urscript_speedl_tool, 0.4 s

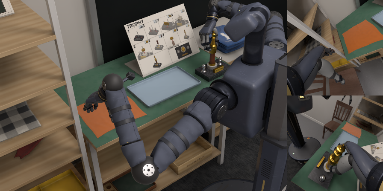R 304 980 1751, 21 94 -26, -74 -2 -67, 48, tips 15 15 124, 23 78 125, 6 78 126, -10 41 66, -22 39 60. L -214 909 1139, 0 100 0, 71 0 -70, 96, tips 15 12 123, 21 -106 124, 4 -106 125, -13 -107 122, -28 -104 102. Base. Camera 1918, -4 59 81, 100 6 0

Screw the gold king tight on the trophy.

speedl(in_tool([0.000, -0.001, 0.000, 0.00, 0.00, 0.00]), a=5) # right
rq_move(196) # right
set_thumb([0.000, 0.014, 0.000]) # right
set_index([0.000, -0.017, 0.000]) # right
set_middle([0.000, -0.024, 0.000]) # right
set_ring([0.000, 0.000, 0.000]) # right
set_little([0.000, 0.000, 0.000]) # right
speedl(in_tool([0.000, 0.000, 0.000, 0.00, 0.00, 0.00]), a=5) # left
rq_move(0) # left
set_thumb([0.000, 0.000, 0.000]) # left
set_index([0.000, 0.000, 0.000]) # left
set_middle([0.000, 0.000, 0.000]) # left
set_ring([0.000, 0.000, 0.000]) # left
set_little([0.000, 0.000, 0.000]) # left
set_base([0.000, 0.000, 0.000])
